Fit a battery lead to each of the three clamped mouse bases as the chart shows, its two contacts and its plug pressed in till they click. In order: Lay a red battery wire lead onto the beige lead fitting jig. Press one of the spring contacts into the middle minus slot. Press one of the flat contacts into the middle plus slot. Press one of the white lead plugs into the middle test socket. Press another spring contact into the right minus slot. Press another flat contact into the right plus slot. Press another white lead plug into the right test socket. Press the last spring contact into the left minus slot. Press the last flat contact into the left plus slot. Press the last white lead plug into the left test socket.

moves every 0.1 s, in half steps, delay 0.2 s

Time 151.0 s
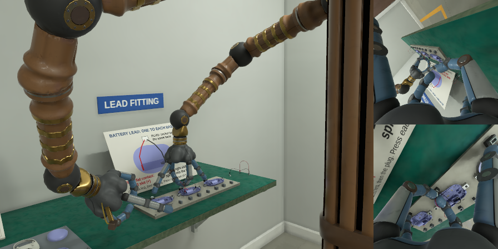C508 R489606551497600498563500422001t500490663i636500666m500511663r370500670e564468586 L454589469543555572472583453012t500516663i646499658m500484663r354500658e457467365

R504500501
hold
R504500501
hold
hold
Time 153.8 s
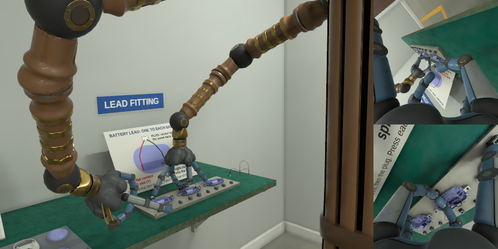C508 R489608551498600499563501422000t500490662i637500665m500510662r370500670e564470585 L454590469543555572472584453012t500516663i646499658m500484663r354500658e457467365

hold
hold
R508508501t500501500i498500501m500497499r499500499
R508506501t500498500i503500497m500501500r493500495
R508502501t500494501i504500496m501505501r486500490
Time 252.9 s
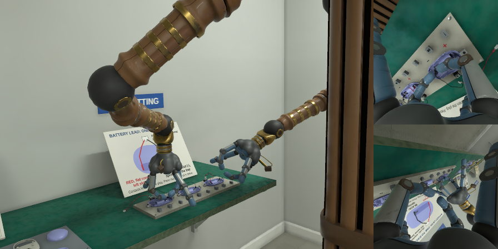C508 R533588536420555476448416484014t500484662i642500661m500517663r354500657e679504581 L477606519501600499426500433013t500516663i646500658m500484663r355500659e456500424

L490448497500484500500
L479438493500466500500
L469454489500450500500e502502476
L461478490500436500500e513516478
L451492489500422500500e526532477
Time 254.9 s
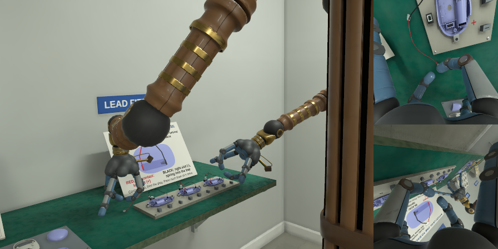C508 R533588536420555476448416484014t500484662i642500661m500517663r354500657e679504581 L438605511500600500595500469013t500516663i646500657m500484663r355500659e477521414

L502500498500500498500
L502506498499500496500
L502514500497500493500
L504524501497498492500
L504530499497498492500
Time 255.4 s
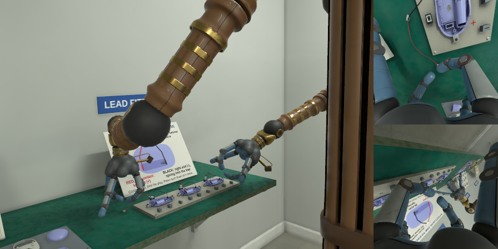C508 R533588536420555476448416484014t500484662i642500661m500517663r354500657e679504581 L438606511502600499595498469013t500516663i646500657m500484663r355500659e476521416

L502526498
L500520498
L502512498
L502504498
L500500498
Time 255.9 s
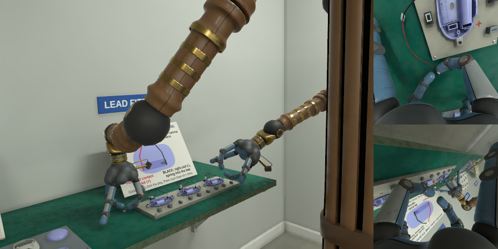C508 R533588536420555476448416484014t500484662i642500661m500517663r354500657e679504581 L438613511507600497595492470013t500516663i646500657m500484663r355500659e477521420

hold
hold
L502500498
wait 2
Lt500497500m500502500
Lt500495500m500504500
Lt500495500
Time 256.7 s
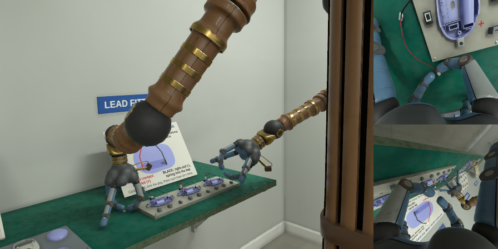C508 R533588536420555476448416484014t500484662i642500661m500517663r354500657e679504581 L439614511507600497595493470012t500516663i646500657m500484662r355500659e477521420

Lt500495500m500504500
Lt500495500m500504500
Lt500495500m500504500
Lm500505500
Lt500500499m500502500
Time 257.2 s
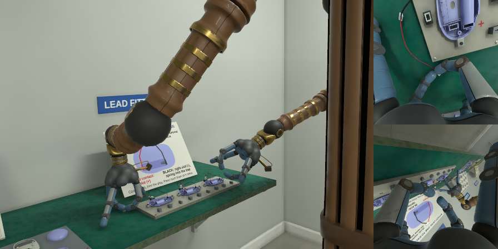C508 R533588536420555476448416484014t500484662i642500661m500517663r354500657e679504581 L439614511507600497595493470000t500508663i646500657m500490663r355500659e477521420

L500500498t500499498i497500503m500503498r501500500
Li494500505m500502497r503500503
Lt500497499i492500506m500502498r504500504
R500498498 L500498498i492500506r503500502
R488496498499506496500 L500494498i493500505r503500502
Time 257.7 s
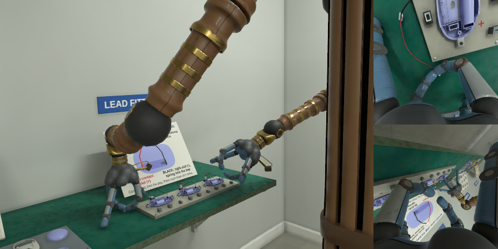C508 R533588536420555476448416484014t500484662i642500661m500517663r354500657e679504581 L439614511507600497595493470000t500508663i640500662m500491662r359500662e477521420

R472494500498514488500 L500490498r501500501e492494499
R447490500497526479500 L503480496500496500500t500498498i495500504e493494495
R427486499496536473500 L505470495502490502500e499498490
R419484500494542471500e416576449 L511454492501478506500
R419482500496544473500e389560472 L516442490501466508500i498500501
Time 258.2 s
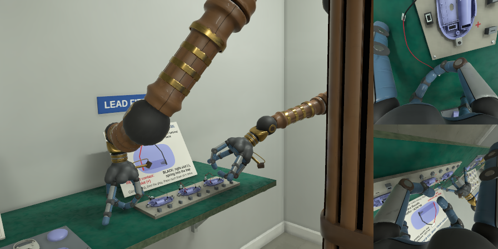C508 R522587537425565488435424497014t500484662i642500661m500517663r354500657e672516572 L439609510506600498596494473000t500507663i633500668m500491662r363500665e477521417

R423482501499544478500e382550475 L515448492501458506500
R429484502503544482500e388554451 L511462494499454504500
R433486500504542486500 L509472495500456502500
R439488499504538488500 L508478497500460502500
R444488498503534490500 L507482497498462502500
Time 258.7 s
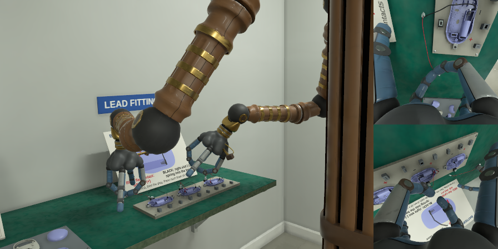C508 R501584539440579513426439527014t500484662i642500661m500517663r354500657e643531560 L441597509501600500599499512000t500507663i631500669m500491662r362500665e484526413

R450490495505530495500 L506484499498464500500
R460494494505522497500 L504488499500468500500
R469496493504514499500 L506490501500470502500
R475498494504512499500 L506488499500472502500e507504509
R475498494504512501500e454496493 L508488501500472500500
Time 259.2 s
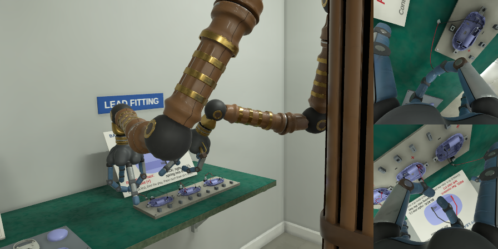C508 R488582539450582528430443543014t500484662i642500661m500517663r354500657e625540537 L442594508500600500590500544000t500507663i631500669m500491662r362500665e490530416

R467496489502510500500e445484528 L504486499500462500500
R458496486502508500500e434472553 L506482499498446500500
R458496484502506502500e435472543 L506478499498442502500
R468496485 L506482499500454502500
R484496487 L506488499500470500500
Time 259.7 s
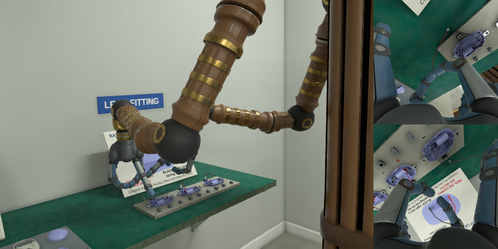C508 R478582536454582534434443548014t500484662i642500661m500517663r354500657e609536543 L443590508500600500563500578000t500507663i631500669m500491662r362500665e495533419

R497496495 L504494499500486500500
L504496499500496502500m500502499r501500500
hold
hold
R502498498 Lt500497497r505500503
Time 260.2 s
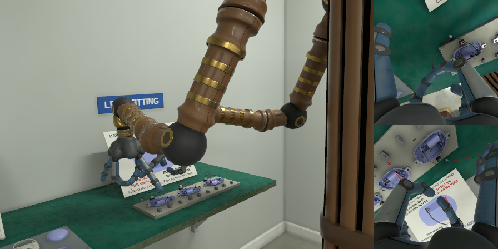C508 R475582535454582534434442548014t500484662i642500661m500517663r354500657e607535543 L443588508500600500551500586000t500507663i631500669m500491662r364500666e498534420

hold
L504498501
L504498503
hold
hold
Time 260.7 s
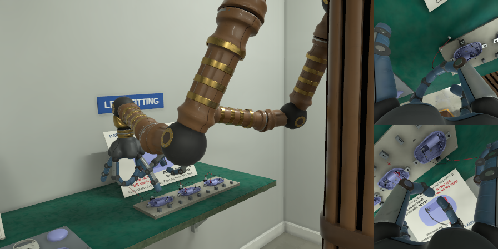C508 R475582534453582534434442548014t500484662i642500661m500517663r354500657e607535543 L443588508500600500551500586000t500507663i631500669m500491662r368500668e498534420

R500502500
R496504499
R490506501
R486508502
R484510500
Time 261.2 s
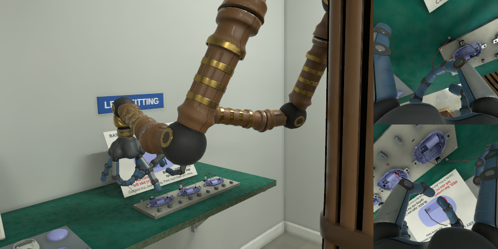C508 R474583534453582534434442548014t500484662i642500661m500517663r354500657e605534544 L443588508500600500551500586000t500507663i631500669m500491662r368500668e498534420

R482510501
R482510499
R486512500
R490510503
R495510503
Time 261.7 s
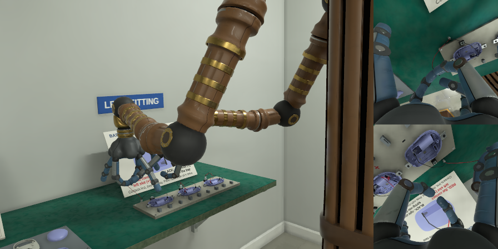C508 R468586534454582534434443548014t500484662i642500661m500517663r354500657e599532545 L443588508500600500551500586000t500507663i631500669m500491662r368500668e498534420

R498512502
R500514500
R502512502
R500512502i503500497
R497512504i503499497
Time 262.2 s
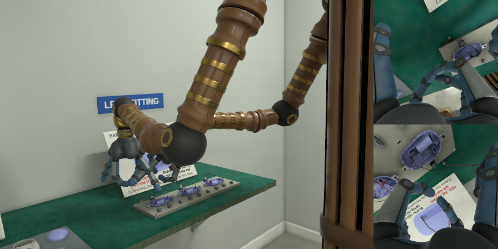C508 R467590535453582533434443548014t500484662i644500659m500517663r354500657e599532544 L443588508500600500551500586000t500507662i631500669m501490664r368500668e498534420

R497512504i503499496
R497510504 Lt500499500m498505496r501500501
R497508504i499499500
R497506504
R499504504
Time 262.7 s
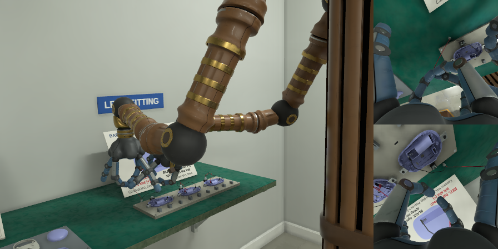C508 R465593536452582532434442548014t500484662i646500657m500517663r354500657e598532544 L443589508500600500551500586000t500506662i631500669m503488665r369500669e498534420

Ri498500500
Ri498501500
Ri499502499
Ri507502491
Ri509502489
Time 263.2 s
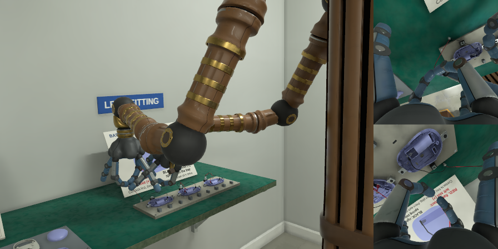C508 R465593536453582533434442548014t500484662i640499663m500517663r354500657e598531544 L443588508500600500551500586000t500507663i631500669m502489664r369500669e498534420

Ri509501490
Ri513501488
hold
hold
R502498500i511501489
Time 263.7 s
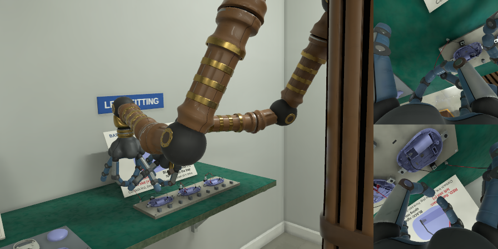C508 R465594536453582534434442548014t500484662i644500658m500517663r354500657e597531544 L443588508500600500551500586000t500507663i631500669m501489664r369500669e498534420

R500500502
Ri510501490
R500498502
Ri510501491e489492508
hold
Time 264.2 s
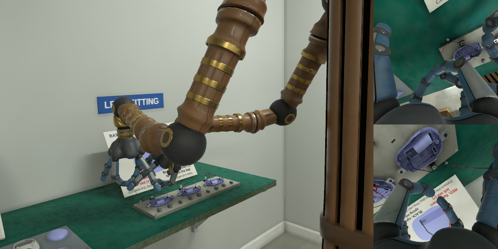C508 R464594536453582534434442548014t500484662i646500657m500517663r354500657e597531545 L443588508500600500551500586000t500507663i631500669m501490663r369500669e498534420

hold
Ri502502498
Ri500502500
Ri498502502e500506484
Ri497502503e505514468
Ri497502503e506518462 Lt500498498i501500500r499500499
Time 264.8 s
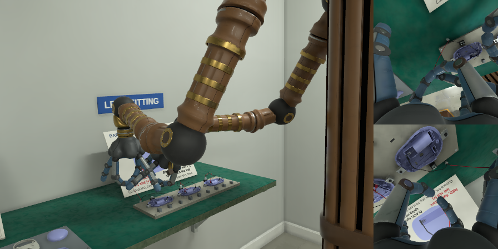C508 R464594537453582534433442547014t500484662i653500651m500517663r354500657e596531544 L443588508500600500551500586000t500507663i631500669m501490663r369500669e498534420

Ri497502503e506516462
Ri496502504e503514464 Li499500500
Ri496502504e503510466 Lr501500500
Ri495501505e501510468
Ri494501505e500508470
